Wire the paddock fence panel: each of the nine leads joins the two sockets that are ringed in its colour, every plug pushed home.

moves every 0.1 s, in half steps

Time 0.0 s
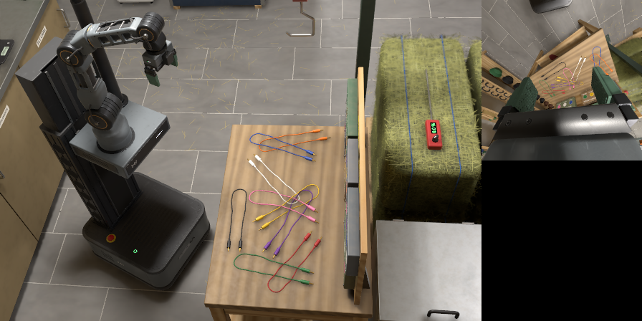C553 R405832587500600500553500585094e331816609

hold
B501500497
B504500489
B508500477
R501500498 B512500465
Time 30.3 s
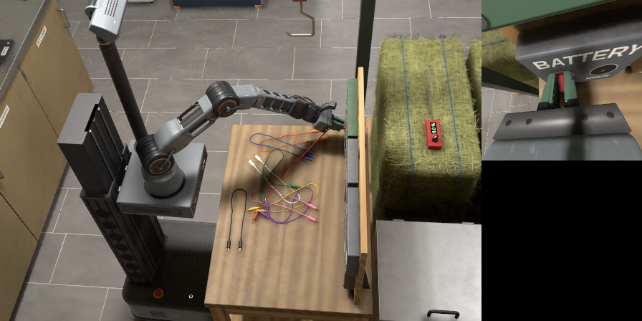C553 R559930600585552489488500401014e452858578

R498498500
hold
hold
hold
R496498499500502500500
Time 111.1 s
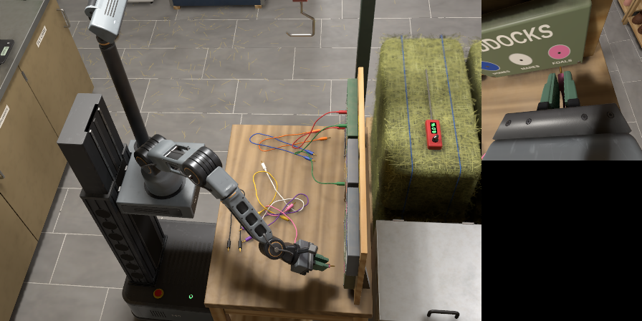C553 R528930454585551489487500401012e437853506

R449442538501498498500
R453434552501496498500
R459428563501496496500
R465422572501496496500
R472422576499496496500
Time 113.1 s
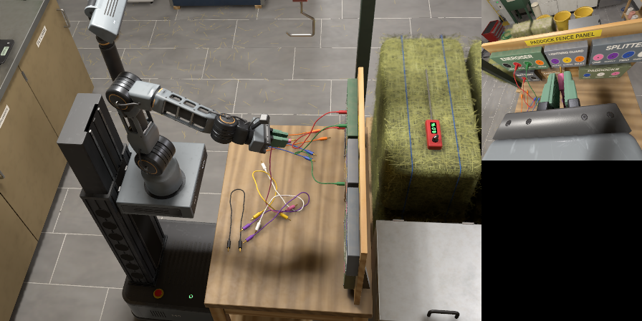C553 R503844519592539500499501400012e381816554

R499394506501498496500
R499396502501498496500
R499402502501498496500
R498408500501498496500
R500416500501496496500
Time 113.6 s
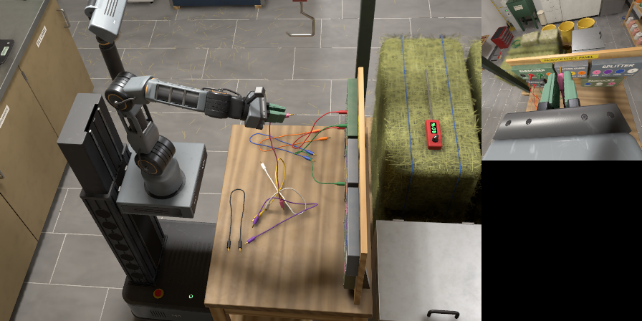C553 R503817521594535502502502400012e381816554

R500422500
R500428500500498498500
R499432502499498496500
R499440502
R500444500501498498500
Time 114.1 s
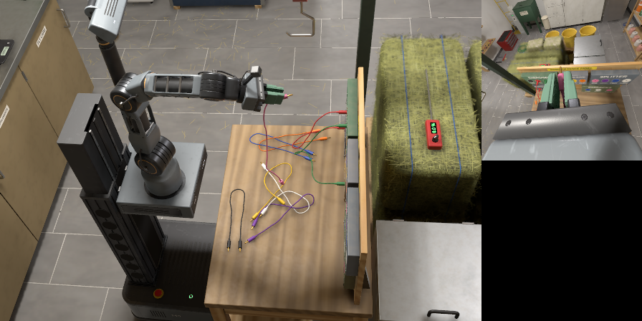C553 R502798521594533504504502400012e386816552

R500450500501498498500
R500452500
R498454500500498498500
R500456500
R500462500
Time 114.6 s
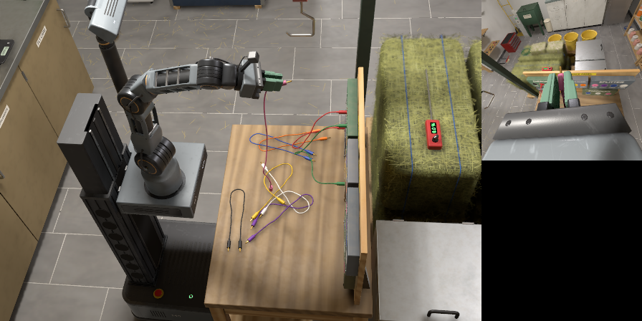C553 R502785521595532506505502400012e392816549

R500466500500500498500
R498468500
R500472500501498498500
R500478500
R500484500
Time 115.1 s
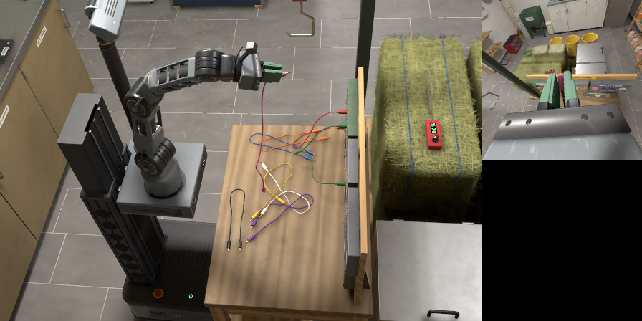C553 R502777521595531507506503400012e397816546

R500490500
hold
hold
hold
hold
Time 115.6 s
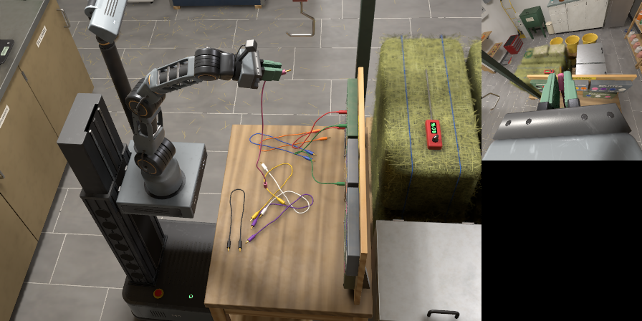C553 R502776521595530507506503400012e398817546

hold
hold
hold
hold
hold
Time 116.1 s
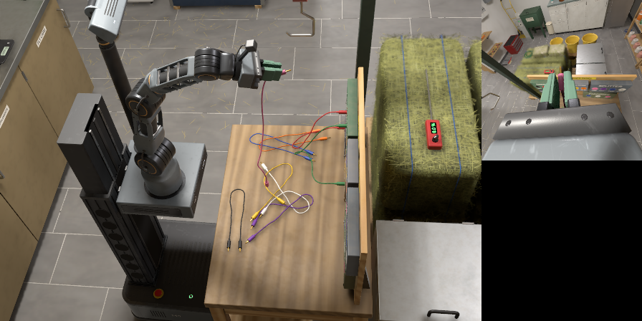C553 R502776521595530507506503400012e398817546

hold
hold
hold
hold
hold
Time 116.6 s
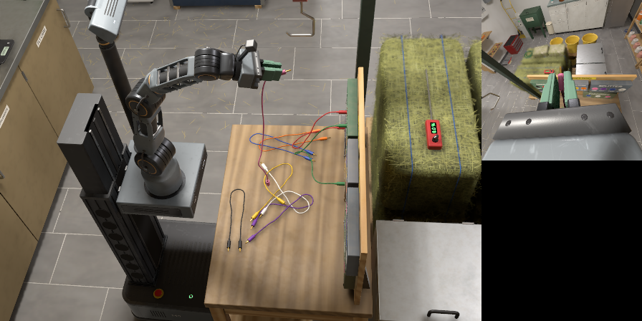C553 R502776521595530507506503400012e398817546

hold
hold
hold
hold
hold
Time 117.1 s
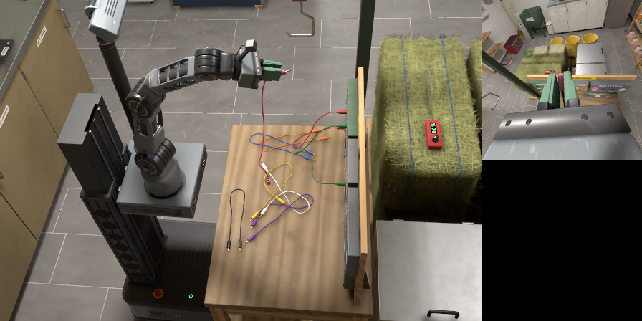C553 R502776521595530507506503400012e398817546

hold
hold
hold
hold
hold
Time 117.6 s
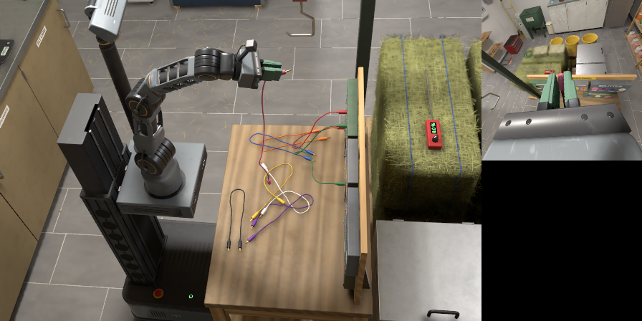C553 R502776521595530507506503400012e398817546

hold
hold
hold
hold
hold
hold
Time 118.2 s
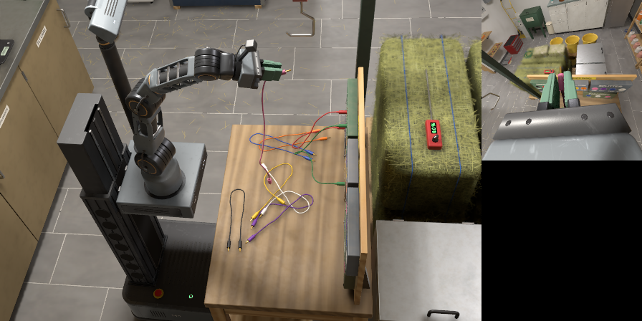C553 R502776521595530507506503400012e398817546

hold
R496504482
R493508463
R491514445499502502500
R489518435
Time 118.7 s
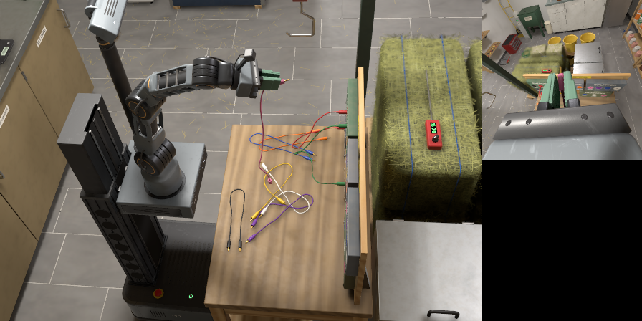C553 R500778513595531506506502400012e399817544

R488524431500502502500
R487528425500504502500
R485532419499504504500
R483538416
R479544408501502504500
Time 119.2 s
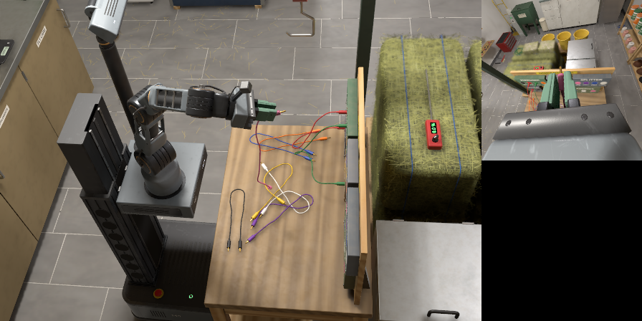C553 R496787491594534504504502400012e400818539

R476548407501504504500
R480554412
R481562416499504502500
R484572422499504504500
R488582431499504504500
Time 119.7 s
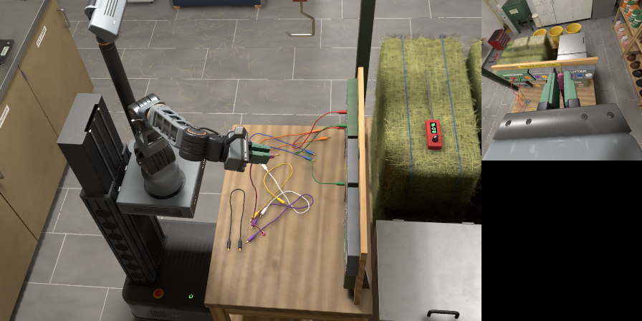C553 R490803469593537501500502400012e401819532

R494594446499504504500
R498600464499502504500
R514598489499502504500
R532598505501504504500
R542600515501504504500
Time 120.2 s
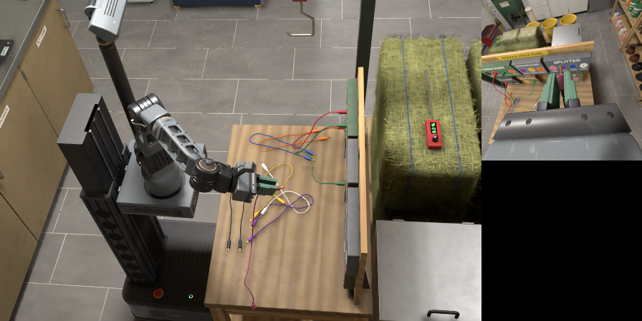C553 R494830463592540499498502400012e400819532

R544596514499504504500
R543598510499502504500
R543598509499502504500
R543600507501504504500
R541600507501504504500
